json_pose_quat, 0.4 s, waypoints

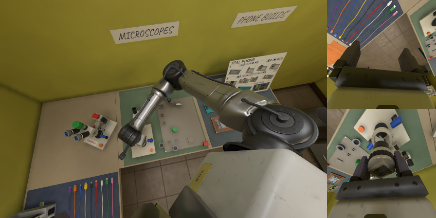R 358 -16 969, 3 -2 -100, 93 36 2, 58. L 325 375 1142, 0 0 -100, 0 -100 0, 94. Base. Head -50 69. Camera 196 -43 1645, 23 -28 -93, -77 -64 0
{"right": {"position": [0.358, -0.016, 0.969], "rotation": [0.018, 0.567, 0.824, -0.002], "gripper": 0.058}, "left": {"position": [0.325, 0.375, 1.142], "rotation": [0.001, -1.000, 0.000, 0.000], "gripper": 0.094}, "base": [0.000, 0.000, 0.000], "head": [-0.873, 1.200]}

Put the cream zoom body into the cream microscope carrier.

{"right": {"position": [0.358, -0.005, 0.950], "rotation": [0.017, 0.560, 0.829, -0.002], "gripper": 0.048}, "left": {"rotation": [0.000, -1.000, 0.000, 0.000]}, "head": [-0.871, 1.199]}
